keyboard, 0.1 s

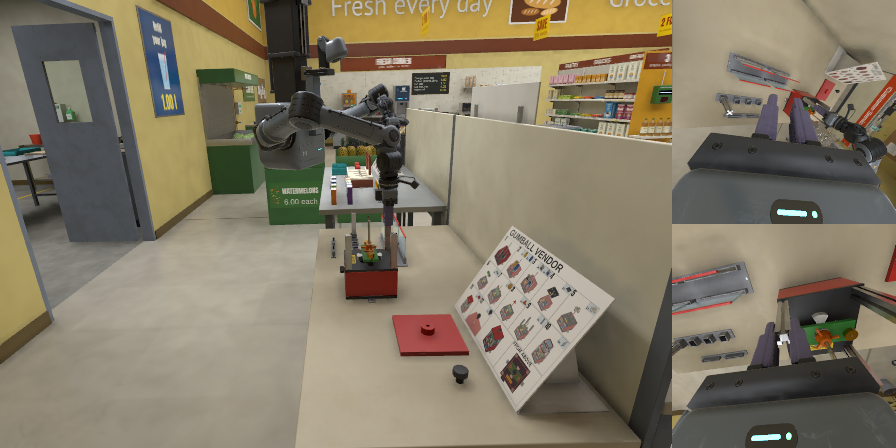R 170 413 1253, -1 100 0, 0 0 -100, 19. L 260 215 1700, 15 82 -55, 22 -57 -79, 20. Base. Camera 631, -1 32 95, 100 3 0

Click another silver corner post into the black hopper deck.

R> f4 x19
